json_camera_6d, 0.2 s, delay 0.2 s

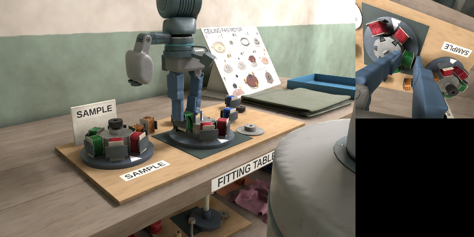R 4 -9 703, 1 96 29, -77 20 -61, 30. Camera 292, -1 -95 -31
{"arm": {"position": [0.004, -0.009, 0.703], "rotation": [0.643, 0.221, -0.734, -0.766, 0.195, -0.612], "gripper": 0.030}}

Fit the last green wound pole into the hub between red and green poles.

{"arm": {"position": [0.005, 0.000, 0.706], "rotation": [0.642, 0.223, -0.733, -0.766, 0.192, -0.613], "gripper": 0.020}}
